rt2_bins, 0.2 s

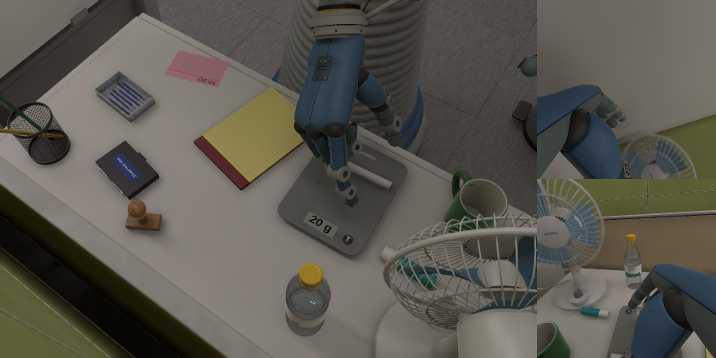R 652 -185 103, 41 40 -82, 69 -73 -1, 81, tips 27 1 198, 27 147 200, 11 70 119, -18 65 106. L 725 68 288, 64 -77 4, -76 -61 23, 154, tips 26 17 196, 37 -167 199, 7 -168 200, -22 -169 194. Camera 1070 -413 826, -50 6 -86, 17 99 -3

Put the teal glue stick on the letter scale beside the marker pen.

0 142 130 127 128 131 128 144 128 136 128 128 122 128 128 128 128 128 128 128 128 128 128 128 128 128 0 128 128 128 128 128 128 128 128 128 128 128 128
